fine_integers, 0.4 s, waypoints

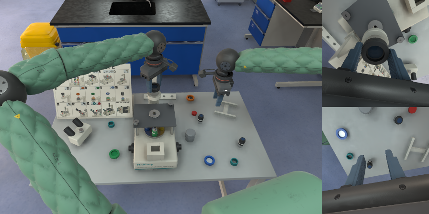R 689 -95 271, 2 0 -100, 100 -1 2, 39. L 721 183 331, 2 0 -100, -70 71 -1, 49. Camera -24 206 950, 71 -5 -71, -6 -100 2
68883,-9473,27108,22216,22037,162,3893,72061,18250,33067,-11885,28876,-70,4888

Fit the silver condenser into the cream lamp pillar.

68875,-9468,27115,22216,22037,159,3893,72019,18255,32196,-11887,28876,-60,3832
